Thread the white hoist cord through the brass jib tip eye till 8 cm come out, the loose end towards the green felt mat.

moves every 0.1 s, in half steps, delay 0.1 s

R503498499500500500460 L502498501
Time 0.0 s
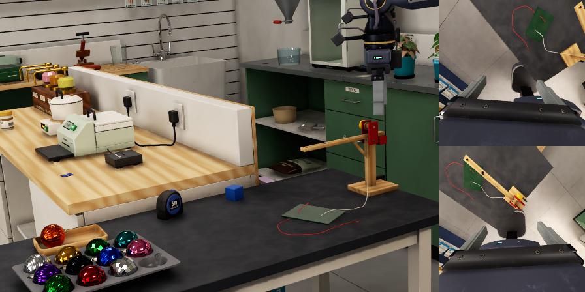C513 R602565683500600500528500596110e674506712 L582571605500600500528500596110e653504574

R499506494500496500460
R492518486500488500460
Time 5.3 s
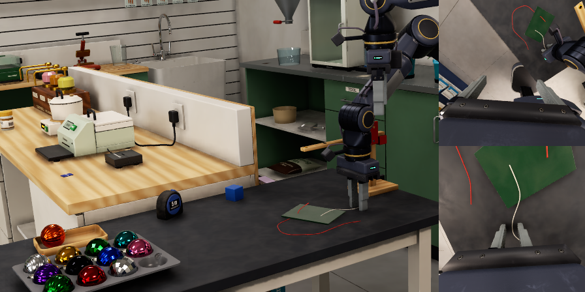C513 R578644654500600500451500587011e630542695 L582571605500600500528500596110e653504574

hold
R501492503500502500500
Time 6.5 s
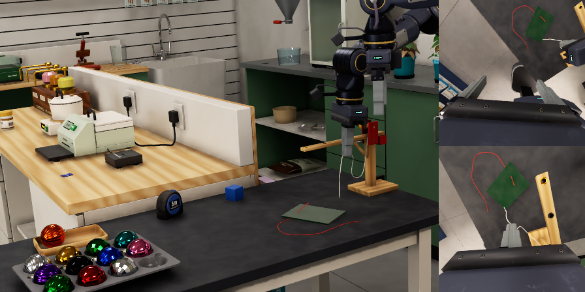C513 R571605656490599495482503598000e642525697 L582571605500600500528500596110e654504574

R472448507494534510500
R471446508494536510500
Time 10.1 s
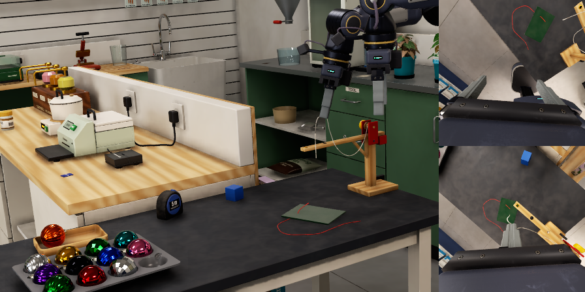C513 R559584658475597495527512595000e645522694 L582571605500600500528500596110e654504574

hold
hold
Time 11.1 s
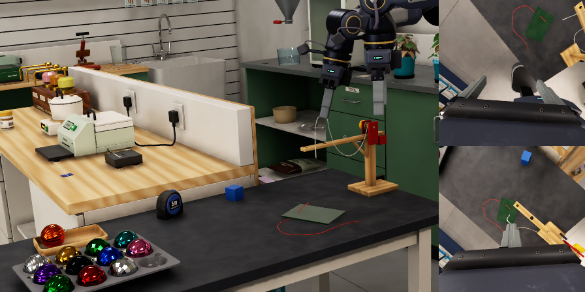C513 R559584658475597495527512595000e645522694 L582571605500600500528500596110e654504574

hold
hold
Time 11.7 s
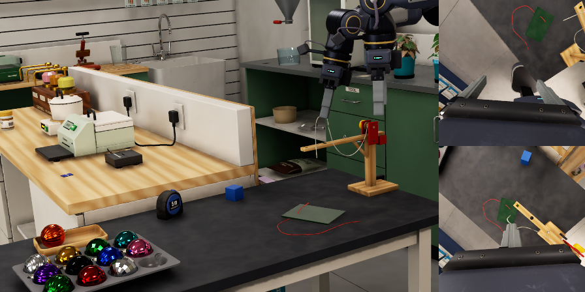C513 R559584658475597495527512595000e645522694 L582571605500600500528500596110e654504574

hold
hold
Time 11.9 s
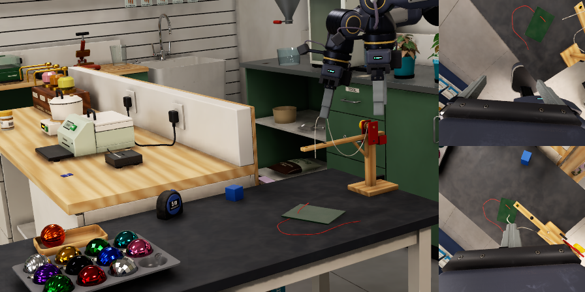C513 R559584658475597495527512595000e645522694 L582571605500600500528500596110e654504574

hold
hold
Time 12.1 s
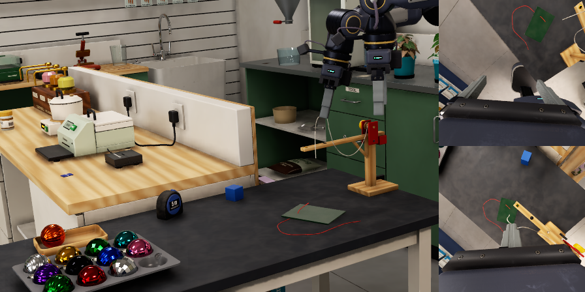C513 R559584658475597495527512595000e645522694 L582571605500600500528500596110e654504574

hold
hold
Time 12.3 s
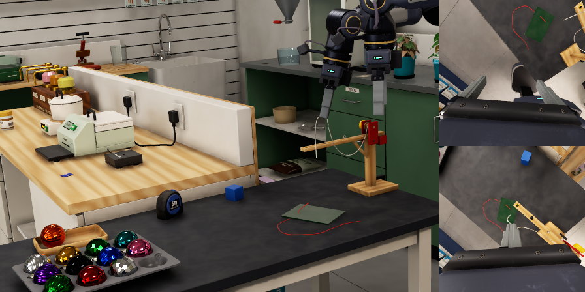C513 R559584658475597495527512595000e645522694 L582571605500600500528500596110e654504574

hold
hold
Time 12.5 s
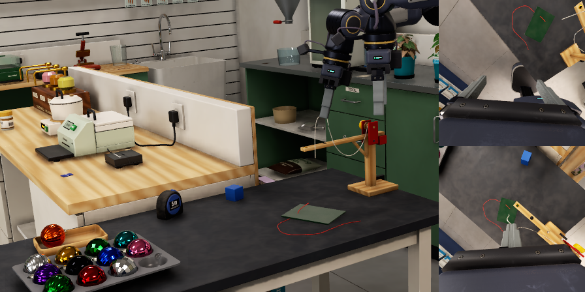C513 R559584658475597495527512595000e645522694 L582571605500600500528500596110e654504574

hold
R496500514500502500500
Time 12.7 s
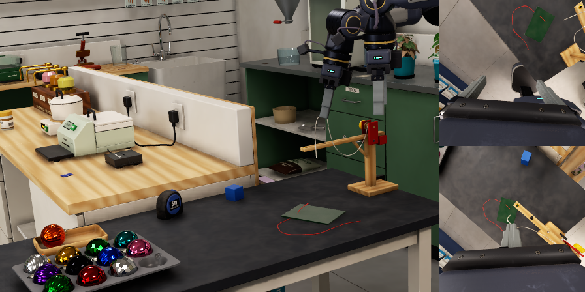C513 R559584658475597495527512595000e645522694 L582571605500600500528500596110e654504574

R489502526
R485502536
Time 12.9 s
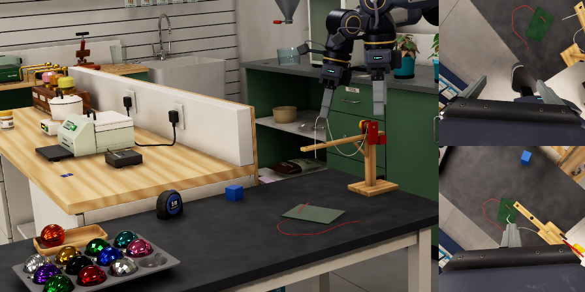C513 R558584660475597495528512595000e645523695 L582571605500600500528500596110e654504574

R485500536
R489498526
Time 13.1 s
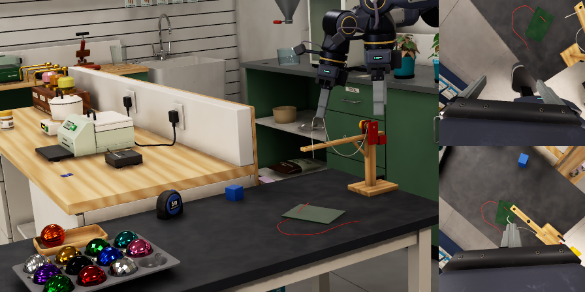C513 R556585664475597495528512595000e644524696 L582571605500600500528500596110e654504574

R494500517
R499498506
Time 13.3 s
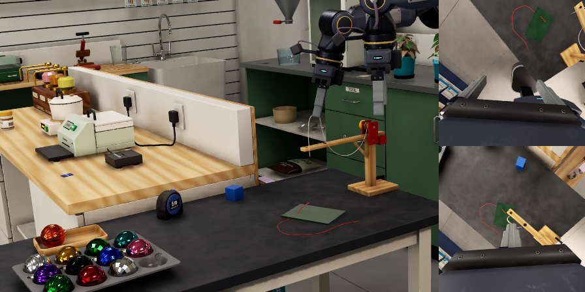C513 R555585666475597495528512595000e643524697 L582571605500600500528500596110e654504573

R503494499
R505492496
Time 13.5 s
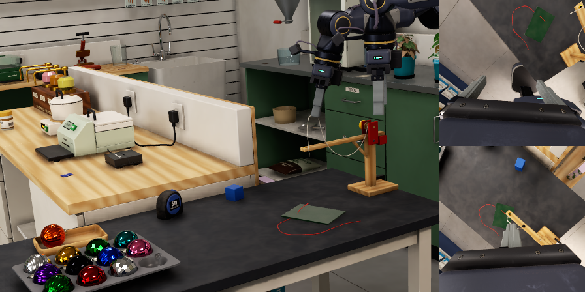C513 R555585666475597495528512595000e643524697 L582571605500600500528500596110e654504573

R505492496
R505492496
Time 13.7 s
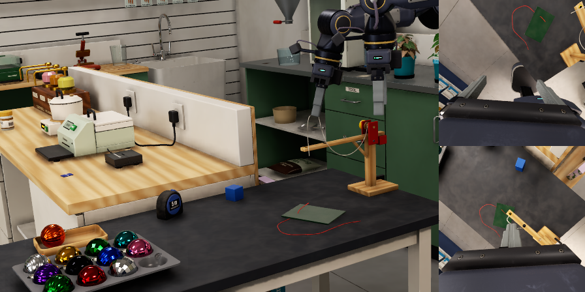C513 R555584666475597495528512595000e643524696 L582571605500600500528500596110e654504573

hold
R506494499
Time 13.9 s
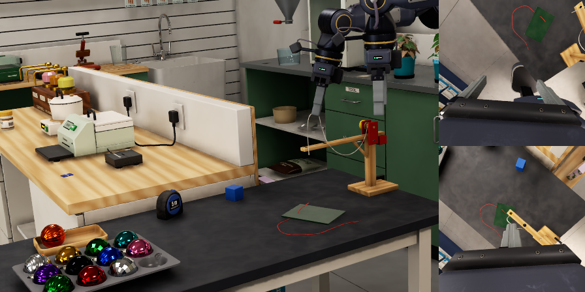C513 R555583665475597495528512595000e643524696 L582571605500600500528500596110e654504573

R506494499
R506492499
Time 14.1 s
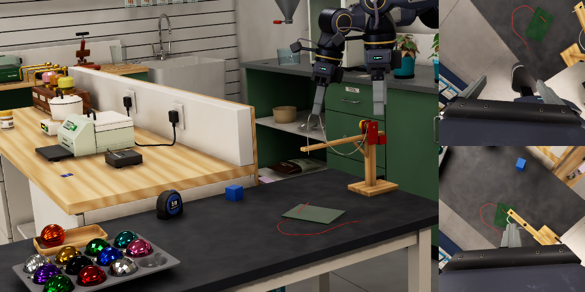C513 R555583665475597495528512595000e644524696 L582571605500600500528500596110e654504573

R504494498
R504494498
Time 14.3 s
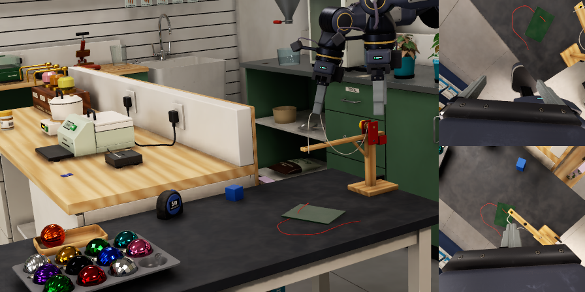C513 R556582665475597495528512595000e644523696 L582571605500600500528500596110e654504573

R504494498
R505492496
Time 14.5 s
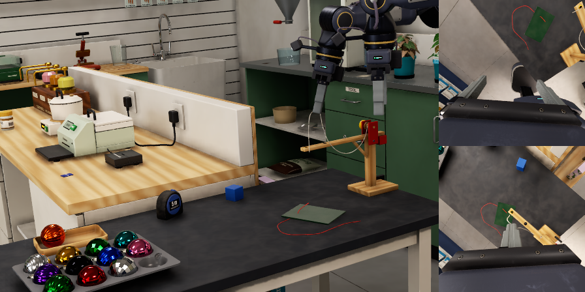C513 R556582664475597495528512595000e644523696 L582571605500600500528500596110e654504574

R505492496
R506490494
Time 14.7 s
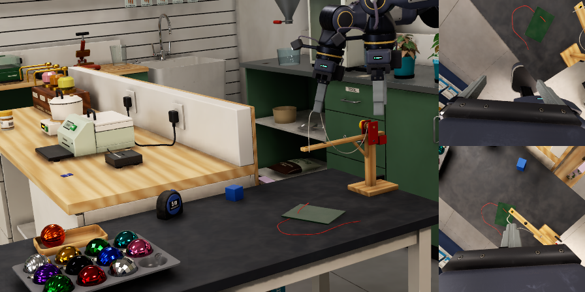C513 R556581664475597495528512595000e644523695 L582571605500600500528500596110e654504574

R508488495
R509486494
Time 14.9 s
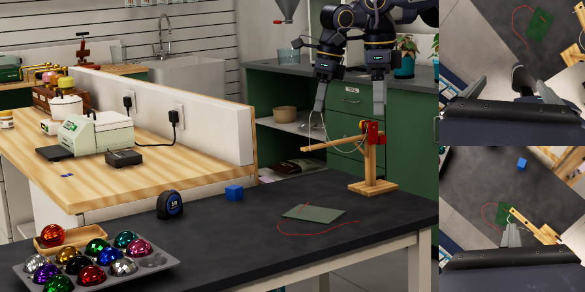C513 R556580663475597495528512595000e644523695 L582571605500600500528500596110e654504574

R507486493
R507484493
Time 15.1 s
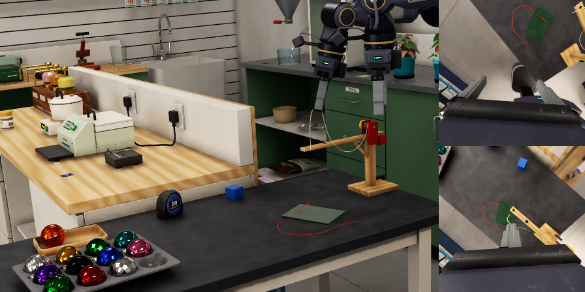C513 R557579663475597495528512595000e645523695 L582571605500600500528500596110e654504573

R506486494
R505488496
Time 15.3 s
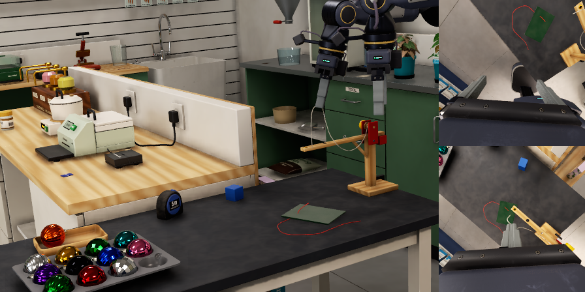C513 R557578662475597495528512595000e645522694 L582571605500600500528500596110e654504574

R504490498
R506492499
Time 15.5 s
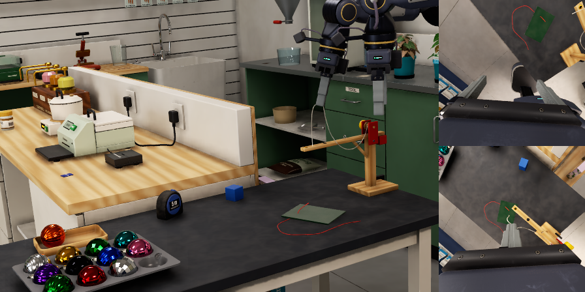C513 R557577661475597495528512595000e645522694 L582571605500600500528500596110e654504574

R504494500
hold
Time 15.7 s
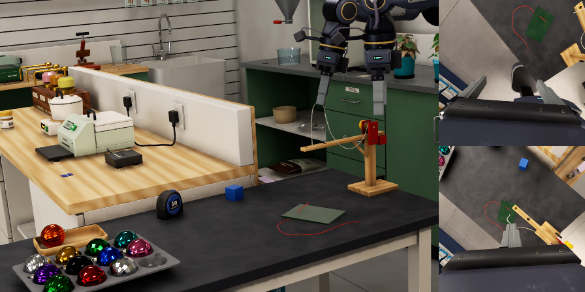C513 R558576661475597495528512595000e645522694 L582571605500600500528500596110e654504574

hold
hold
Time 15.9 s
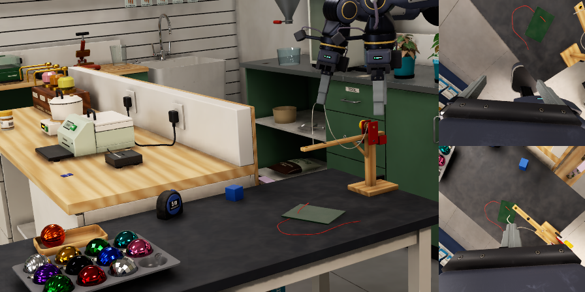C513 R558576661475597495528512595000e645522694 L582571605500600500528500596110e654504574

hold
hold
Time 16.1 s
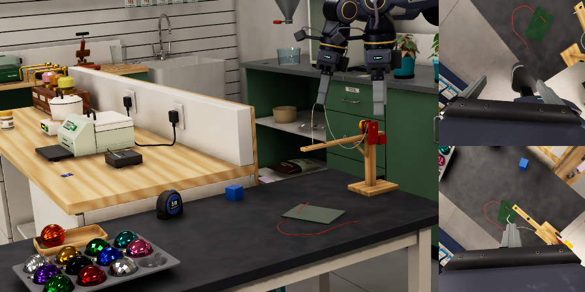C513 R558576661475597495528512595000e645522694 L582571605500600500528500596110e654504574

hold
hold
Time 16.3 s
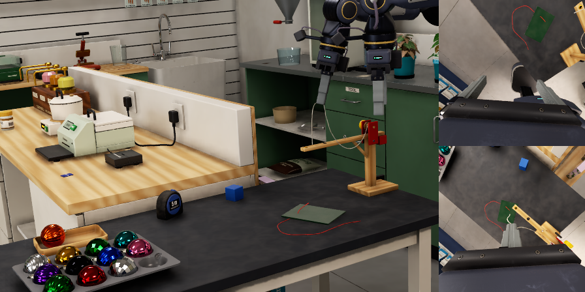C513 R558576661475597495528512595000e645522694 L582571605500600500528500596110e654504574

hold
hold
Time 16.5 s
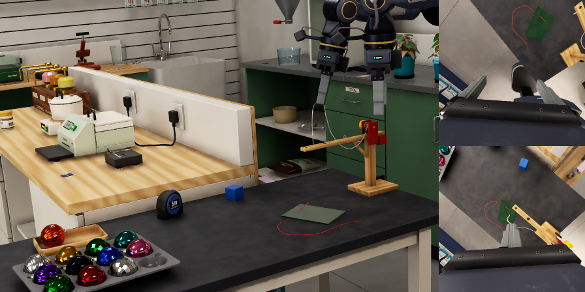C513 R558576661475597495528512595000e645522694 L582571605500600500528500596110e654504574

hold
hold
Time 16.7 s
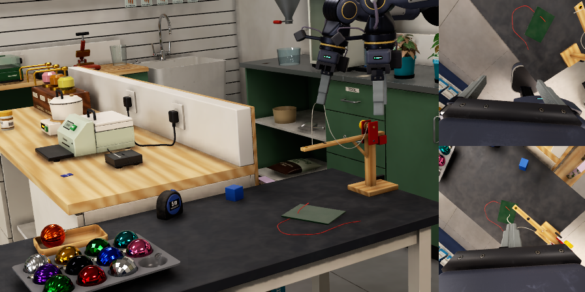C513 R558576661475597495528512595000e645522694 L582571605500600500528500596110e654504574

hold
hold
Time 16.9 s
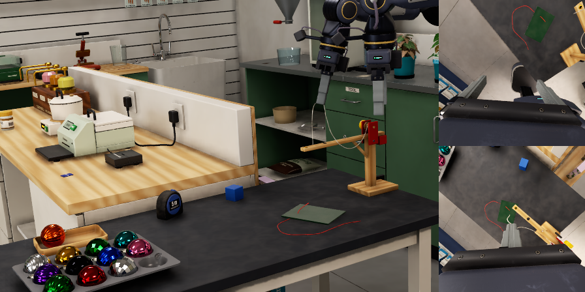C513 R558576661475597495528512595000e645522694 L582571605500600500528500596110e654504574

hold
hold
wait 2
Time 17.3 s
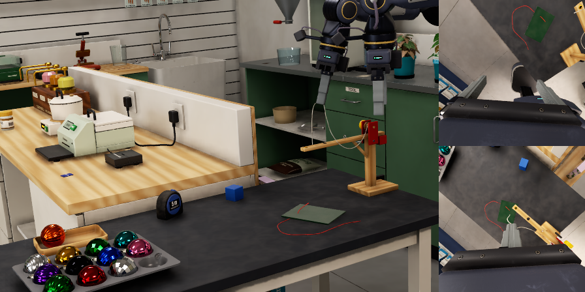C513 R558576661475597495528512595000e645522694 L582571605500600500528500596110e654504574

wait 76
R502498501502500501500
hold
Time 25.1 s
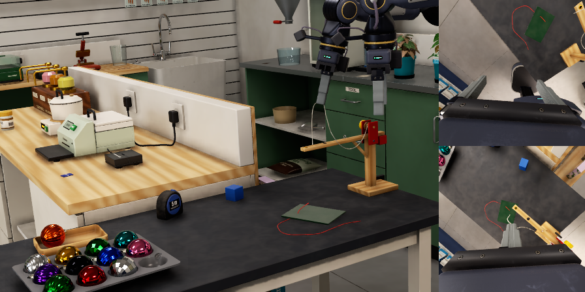C513 R558576661475597495528512595000e645522694 L582571605500600500528500596110e654504574

R502500504
R500500507
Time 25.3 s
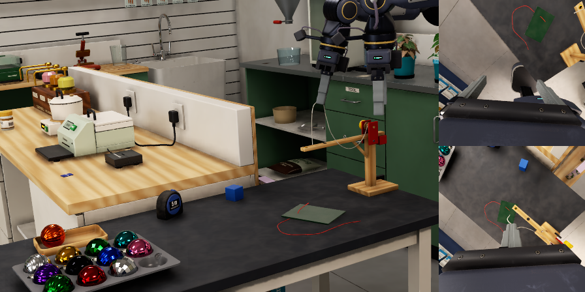C513 R558576661475597496528511595000e645522693 L582571605500600500528500596110e654504574

R499500509
R499500509
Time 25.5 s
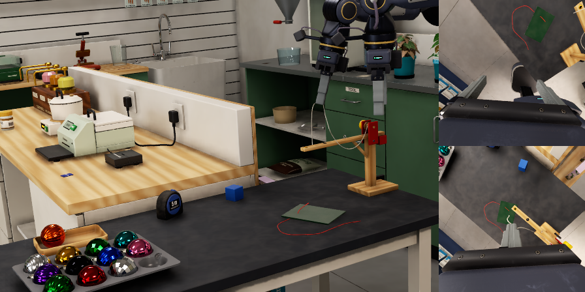C513 R557576662475597496528511595000e645522694 L582571605500600500528500596110e654504574

R498500511
R496500514
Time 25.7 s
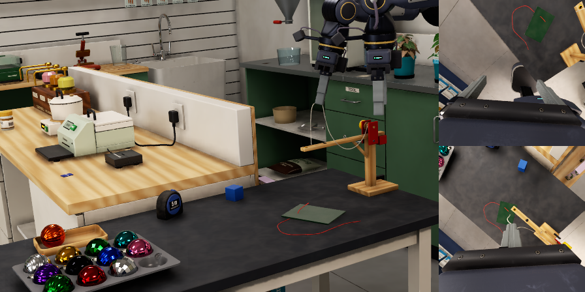C513 R557576663474597496528511595000e645522694 L582571605500600500528500596110e654504574

R496502514
R496502514
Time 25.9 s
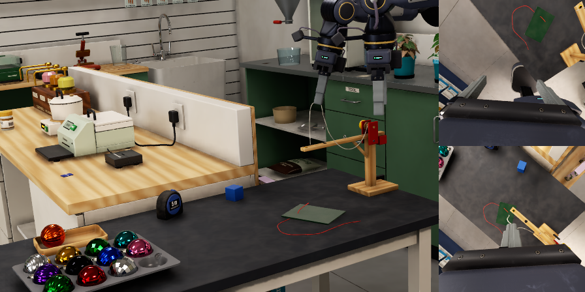C513 R556577664475597496528511595000e644523694 L582571605500600500528500596110e654504574

R496502514
R498500515
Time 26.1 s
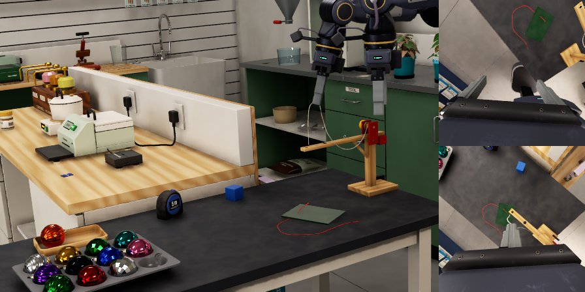C513 R555577665475597496528511595000e644523695 L582571605500600500528500596110e654504574

R497500512
R498500511
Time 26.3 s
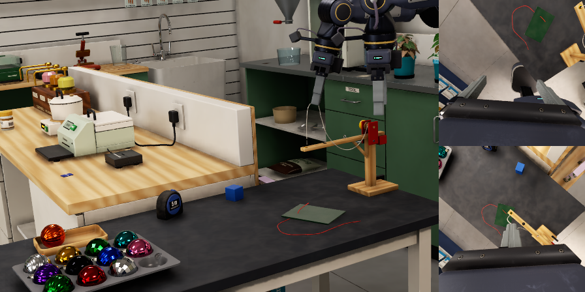C513 R555577667475597496528511595000e644523695 L582571605500600500528500596110e654504573

R500502507
R500502507
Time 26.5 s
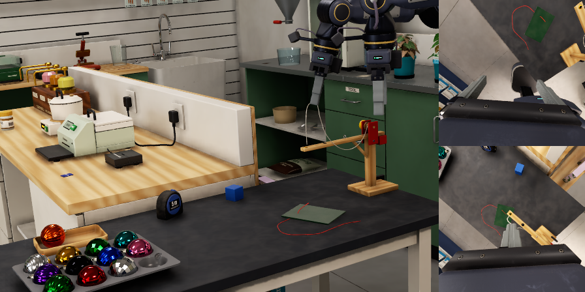C513 R554577667475597496528511595000e644524696 L582571605500600500528500596110e654504573

R501502506
R502504504
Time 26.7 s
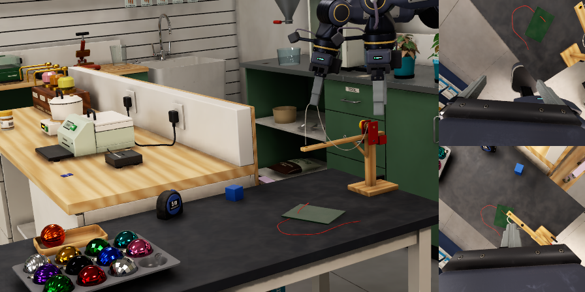C513 R554578668475597496528511595000e644524696 L582571605500600500528500596110e654504573

R502508501e498506508
R502512501
